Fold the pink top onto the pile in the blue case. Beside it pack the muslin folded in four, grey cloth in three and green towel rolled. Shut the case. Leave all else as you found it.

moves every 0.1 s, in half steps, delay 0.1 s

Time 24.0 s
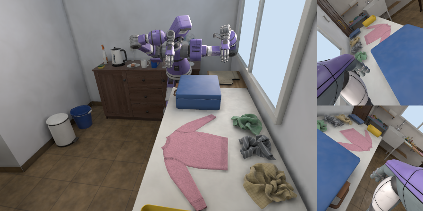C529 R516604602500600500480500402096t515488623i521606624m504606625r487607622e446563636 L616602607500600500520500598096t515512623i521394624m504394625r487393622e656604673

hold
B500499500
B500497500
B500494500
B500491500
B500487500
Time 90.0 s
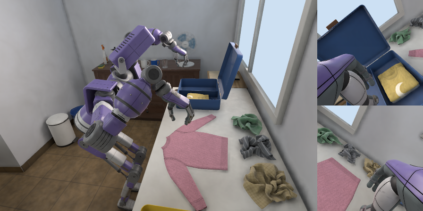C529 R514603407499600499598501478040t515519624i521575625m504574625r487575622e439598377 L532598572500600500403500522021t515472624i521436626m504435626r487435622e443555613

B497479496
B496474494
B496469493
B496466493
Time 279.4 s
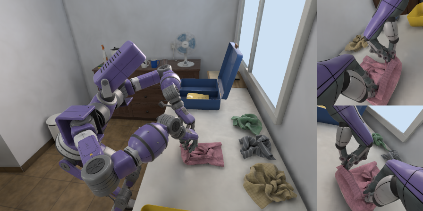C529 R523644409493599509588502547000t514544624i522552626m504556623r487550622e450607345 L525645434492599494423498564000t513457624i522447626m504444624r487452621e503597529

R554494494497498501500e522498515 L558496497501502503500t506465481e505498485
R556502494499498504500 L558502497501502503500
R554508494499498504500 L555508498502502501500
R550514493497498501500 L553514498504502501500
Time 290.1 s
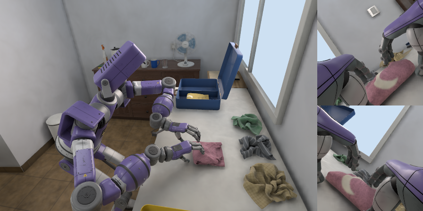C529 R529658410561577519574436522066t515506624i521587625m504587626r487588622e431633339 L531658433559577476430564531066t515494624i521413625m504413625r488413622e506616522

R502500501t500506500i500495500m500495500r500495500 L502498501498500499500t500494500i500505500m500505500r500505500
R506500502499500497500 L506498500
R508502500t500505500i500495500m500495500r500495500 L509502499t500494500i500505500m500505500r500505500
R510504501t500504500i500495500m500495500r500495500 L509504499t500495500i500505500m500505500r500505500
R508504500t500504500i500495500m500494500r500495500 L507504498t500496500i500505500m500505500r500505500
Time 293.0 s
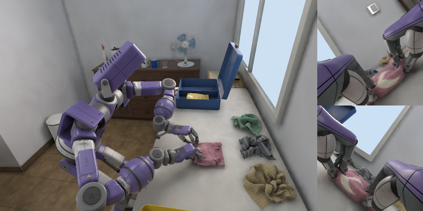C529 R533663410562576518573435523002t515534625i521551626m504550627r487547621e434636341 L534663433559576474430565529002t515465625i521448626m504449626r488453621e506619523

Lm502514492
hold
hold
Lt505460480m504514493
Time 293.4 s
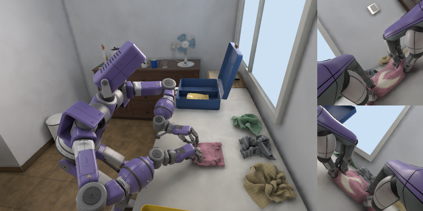C529 R533663410562576518573435523001t515534625i521551626m503550627r487547621e434636341 L534663433559576474430565530001t515465625i521448626m501449626r488453621e506619523

hold
hold
Li497526487
R503502497 L502504501
R508488496501500504500 L506490500
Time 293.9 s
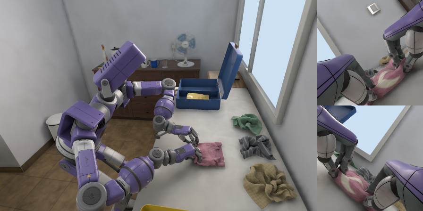C529 R533663410562576518573435523001t515534625i521551626m503550627r487547621e434636341 L534663433559576474430565530001t515465625i522448626m503449627r488453621e506619523

R512472495500500506500 L513472500503500503500
R518454497498500506500 L518454497505500506500
R521440498498500506500i498476488 L520440498505500506500e500452506
R521436498498500506500 L521436498503502505500e498446508
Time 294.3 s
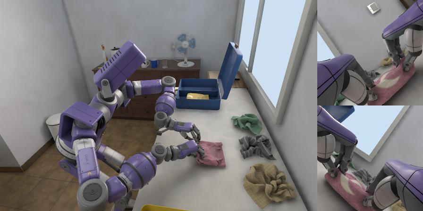C529 R536656409559578518575438523001t515534625i521551626m503550627r487547621e436631341 L537656432557579476428562531001t515465625i522448626m503449627r488453621e506615524

R524434497498502508500 L523436499502502507500
R524440497498502508500 L526440498502502507500
R528438498498504506500 L528438496503504505500
R528438496498504506500e527454508 L528438498503504505500e493456510
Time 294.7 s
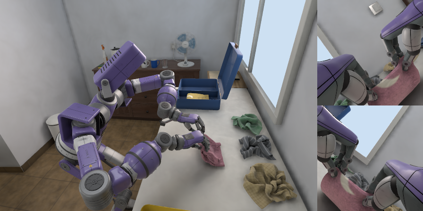C529 R542641409555582516579443522001t515534625i521551626m503550627r487547621e443620341 L543641432553582477426558534001t515465625i522448626m503449627r488453621e505603526

R525440500498504506500e523454507 L525438500503504505500e491456510
R518438502499504504500e520456508 L519436500503504505500e491458508
R512434502499506504500 L514434502503504505500e488458511
R503434505499506504500 L505436506501506504500e485458514
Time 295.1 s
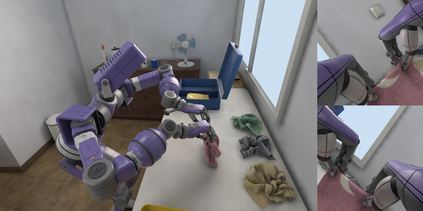C529 R546629409553584514581446520001t515534625i521551626m503550627r487547621e448610343 L547629432549584477424554537001t515465625i522448626m503449627r488453621e503594528

R496434507499506504500 L500434508501508503500e484464518
R491436510499506504500 L495436509501508503500e484468518
R486436510499508504500 L493436510501508503500e483470520
R481436513499508502500 L488436511501508503500e482468517
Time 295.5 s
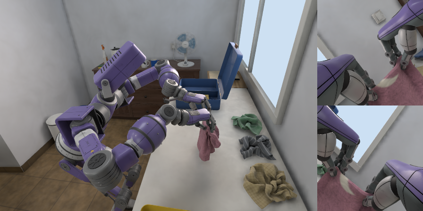C529 R544615410551585510584448517001t515534625i521551626m503550627r487547621e450602345 L546615433546585475426552542001t515465625i522448626m503449627r488453621e499587532

R475442513499508502500 L486440512501506503500e482470517
R472444514499506504500 L482444511501506503500e484478516
R470446516499506504500 L479448512501506503500e492496512
R472456514499506502500 L481456513501506503500
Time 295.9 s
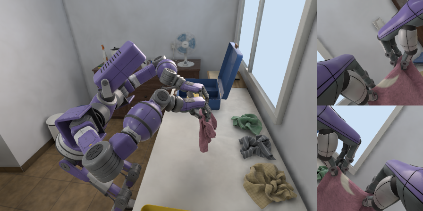C529 R538603413550587507586450513001t515534625i521551626m503550627r487547621e451595347 L542603436543586474427551545001t515465625i522448626m503449627r488453621e496583535

R476466509499504502500 L484468510501504503500
R486482504 L491482503
hold
hold
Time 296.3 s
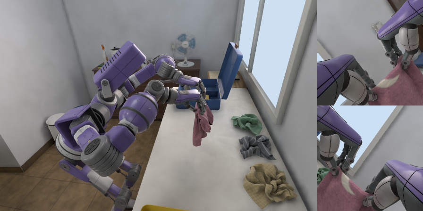C529 R535599415549587506586451511001t515534625i521551626m503550627r487547621e451592348 L540599437542587474427550547001t515465625i522448626m503449627r488453621e495582536

hold
hold
hold
hold
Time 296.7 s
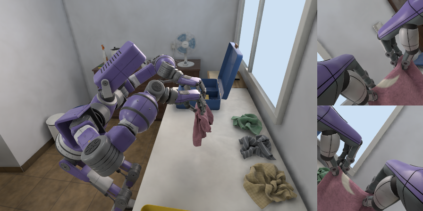C529 R535599415549587506586451512001t515534625i521551626m503550627r487547621e451592348 L540599437542587474427550547001t515465625i522448626m503449627r488453621e495582536

hold
hold
hold
R500480500 L499480502e503504497
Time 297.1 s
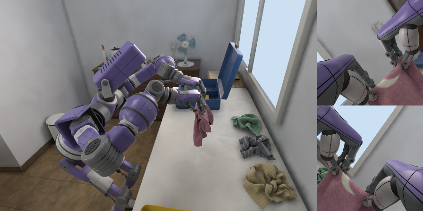C529 R535599415549587506586451512001t515534625i521551626m503550627r487547621e451593348 L540599437542587474427550547001t515465625i522448626m503449627r488453621e495582536

R497460501 L499460504e503502497
R497448503501500498500 L498452506
R497454503 L497456503498500499500
R498470499 L499472502
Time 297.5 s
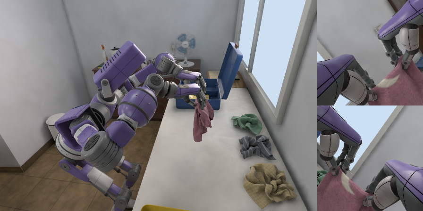C529 R535590415550587507586450511001t515534625i521551626m503550627r487547621e451588350 L540590438542587473427550547001t515465625i522448626m503449627r488453621e495581535

L500488500500500500500
hold
L500500500
hold
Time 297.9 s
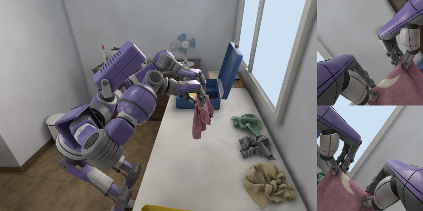C529 R535589415550587507586450511001t515534625i521551626m503550627r487547621e451588350 L540589438542587473427550547001t515465625i522448626m503449627r488453621e495580535

hold
B500502500
B500505500
B500508500
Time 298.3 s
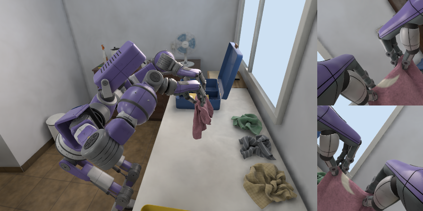C529 R535589415550587507586450511001t515534625i521551626m503550627r487547621e451588351 L540589438542587473427550547001t515465625i522448626m503449627r488453621e495580536

B500510500
B500513500
R500500500 B500515500
B500518500
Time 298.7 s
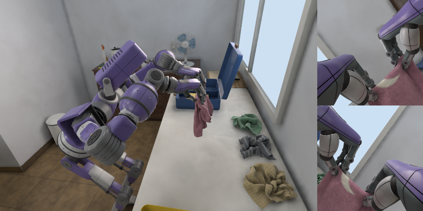C529 R536589420550587507586450511001t515534625i521551626m503550627r487547621e453588356 L541589443542587473427550547001t515465625i522448626m503449627r488453621e496580541

B500520499
B500523499
B500525500
B500527500
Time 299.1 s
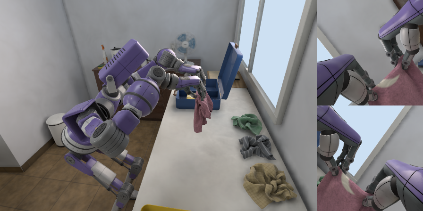C529 R538589429550587507586450511001t515534625i521551626m503550627r487547621e454588365 L543589452542587473427550547001t515465625i522448626m503449627r488453621e498580550

B500530500
B500532499
B500533499
B500534499
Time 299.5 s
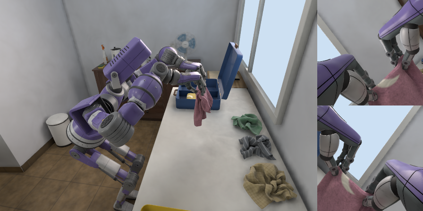C529 R540589441550587506586450511001t515534625i521551626m503550627r487547621e457588374 L545589463542587473427550547001t515465625i522448626m503449627r488453621e501580559

B500536500
B500537500
B500539500
B500540499
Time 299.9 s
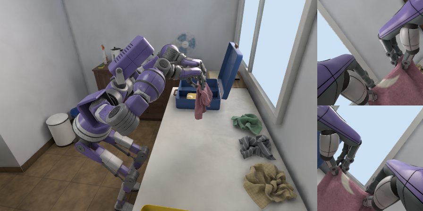C529 R544589455550587506586450511001t515534625i521551626m503550627r487547621e460588388 L549589478542587473427550547001t515465625i522448626m503449627r488453621e504580573

B500541499
B500541499
B500541500
B500541500
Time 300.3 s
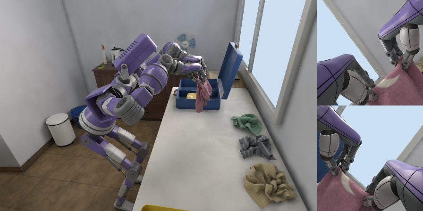C529 R547589471550587506586450511001t515534625i521551626m503550627r487547621e463588405 L552589494542587473427550547001t515465625i522448626m503449627r488453621e508580590

B500541500
B501542499
B501542499
B500541499
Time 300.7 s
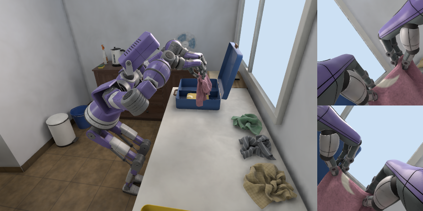C529 R552589490550587506586450511001t515534625i521551626m503550627r487547621e468588426 L557589513542587473427550547001t515465625i522448626m503449627r488453621e513580611

B500541499
B500539500
B500538500
B500537500
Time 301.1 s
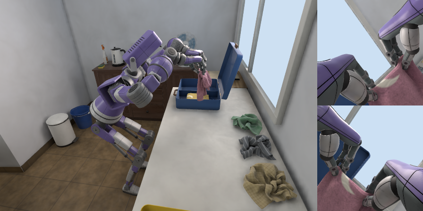C529 R555589504550587506586450511001t515534625i521551626m503550627r487547621e471588438 L560589527542587473427550547001t515465625i522448626m503449627r488453621e516580623

B500535499
B500534499
B500532499
B500531500
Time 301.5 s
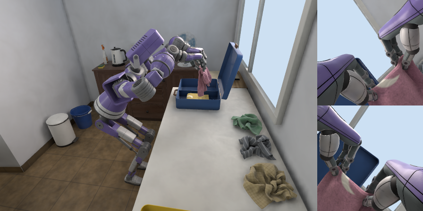C529 R559589520550587506586450510001t515534625i521551626m503550627r487547621e475588456 L564589543542587473428550547001t515465625i522448626m503449627r488453621e520581641

B500528500
B500526500
B500523499
B500521500
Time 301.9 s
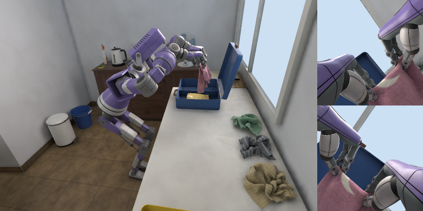C529 R561589531550587506586450510001t515534625i521551626m503550627r487547621e477588466 L567589553542587473428550547001t515465625i522448626m503449627r488453621e523581651

B500519500
B500517500
B500514500
B500511500
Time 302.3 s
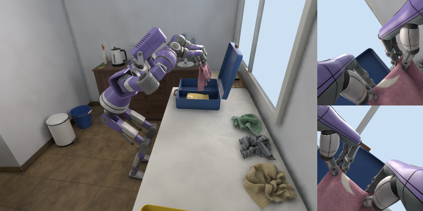C529 R563589538550587506586450510001t515534625i521551626m503550627r487547621e479588473 L568589560542587473428550547001t515465625i522448626m503449627r488453621e525581658

B500508500
B500505499
B500503500
hold
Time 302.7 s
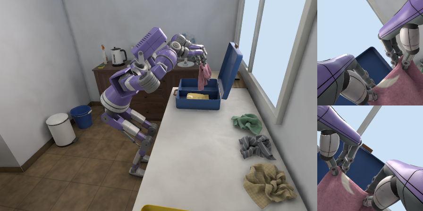C529 R564589540550587506586450510001t515534625i521551626m503550627r487547621e479588476 L569589563542587472428550548001t516465625i522448626m503449627r488453621e525581661

hold
hold
hold
hold
hold
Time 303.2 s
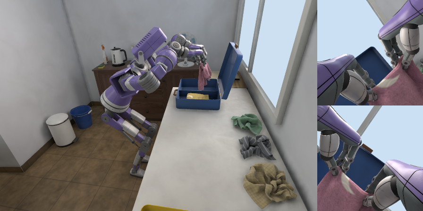C529 R564589540550587506586450510001t515534625i521551626m503550627r487547621e479588476 L569589563542587473428550547001t516465625i522448626m503449627r488453621e525581661

hold
hold
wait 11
R511502504 L511502504
R524506505 L524506505
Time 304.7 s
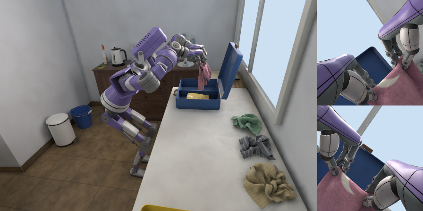C529 R564589540550587506586450510001t515534625i521551626m503550627r487547621e480588476 L569589563542587473428550548001t516465625i522448626m503449627r488453621e525581661

R533512508 L533512508
R537516507 L537514507
R537518507 L537518507500498500500
R536520505500498500500 L536522507
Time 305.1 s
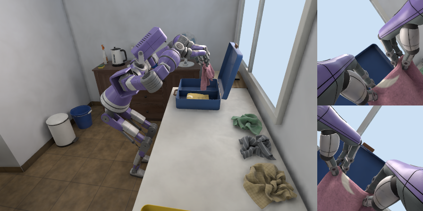C529 R571591542549587506586450510001t515534625i521551626m503550627r487547621e484589479 L576591564542587473427550547001t515465625i522448626m503449627r488453621e527584661

R533526502 L531528501
R528532498 L530532499
R523536495 L524536497
R518538495e503516497 L518538497e504514499
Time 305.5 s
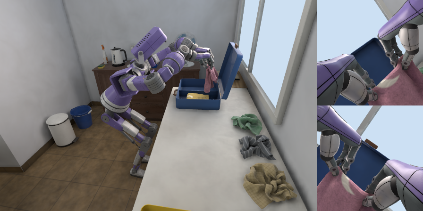C529 R577597542549587506586450511001t515534625i521551626m503550627r487547621e487593480 L582597565542587473427550547001t515465625i522448626m503449627r488453621e528588661

R516542497e501516496 L514540496e504514501
R511540497 L511538497e503514503
R507534498 L507534498e503514503
R503526499 L503526499e503514503
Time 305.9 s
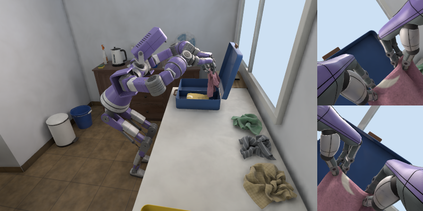C529 R580606541549587506586450511001t515534625i521551626m503550627r487547621e488597480 L585605564542587473427550547001t515465625i522448626m503449627r488453621e529591661

L502516501
R500504500
hold
hold
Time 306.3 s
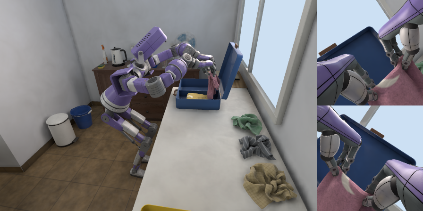C529 R580608541549587506586450511001t515534625i521551626m503550627r487547621e488597479 L586608564542587473427550547001t515465625i522448626m503449627r488453621e529592661

hold
hold
hold
hold
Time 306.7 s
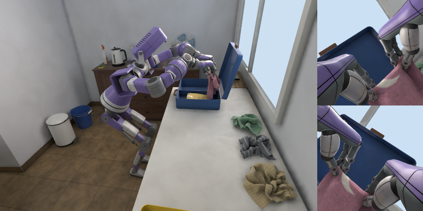C529 R580608541549587506586450511001t515534625i521551626m503550627r487547621e488597479 L586608564542587473427550547001t515465625i522448626m503449627r488453621e529592661

hold
hold
hold
hold
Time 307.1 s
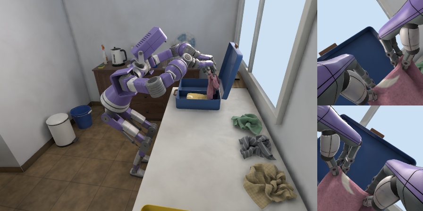C529 R580608541549587506586450511001t515534625i521551626m503550627r487547621e488597479 L586608564542587473427550547001t515465625i522448626m503449627r488453621e529592661

hold
hold
hold
hold
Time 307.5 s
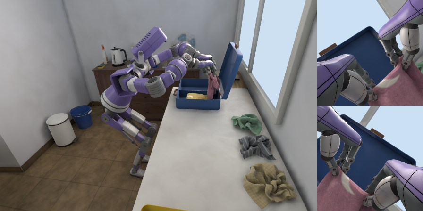C529 R580608541549587506586450511001t515534625i521551626m503550627r487547621e488597479 L586608564542587473427550547001t515465625i522448626m503449627r488453621e529592661

hold
hold
hold
hold
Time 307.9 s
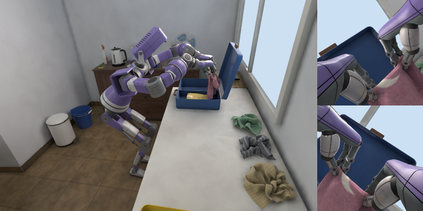C529 R580608541549587506586450511001t515534625i521551626m503550627r487547621e488597479 L586608564542587473427550547001t515465625i522448626m503449627r488453621e529592661

hold
hold
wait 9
R498502499 L498502499
R494512498 L494510500
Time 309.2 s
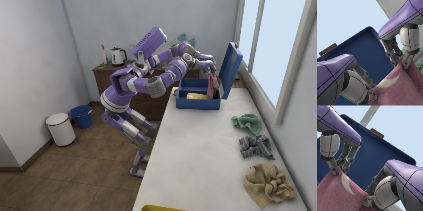C529 R580608541549587506586450511001t515534625i521551626m503550627r487547621e488597479 L586608564542587473427550547001t515465625i522448626m503449627r488453621e529592661

R490524499 L489522501
R487532500 L487534502
R485538502 L484540503
R480544502 L480542504
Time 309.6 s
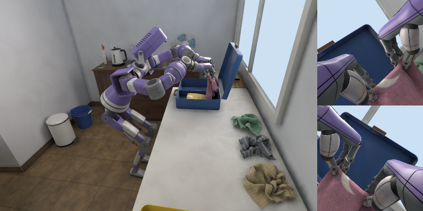C529 R578614541550587506586450511001t515534625i521551626m503550627r487547621e486601478 L583615564542587473427550547001t515465625i522448626m503449627r488453621e530595663

R478542504 L480540504
R477540505 L477540505
R475536507499500502500 L472538508501500503500e497512510
R471534506 L470534508e498506512
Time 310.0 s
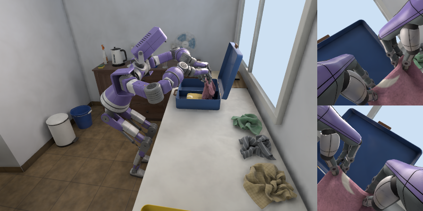C529 R573623542549587506586450511001t515534625i521551626m503550627r487547621e484606475 L578623565542587473427549547001t515465625i522448626m503449627r488453621e529600665

R467534506499500504500 L469530507501500503500
R467534506e490508493 L467532506503500503500
R469530507501500504500e490506493 L469532507503500503500
R469532507501500504500e490508493 L466534508503500505500
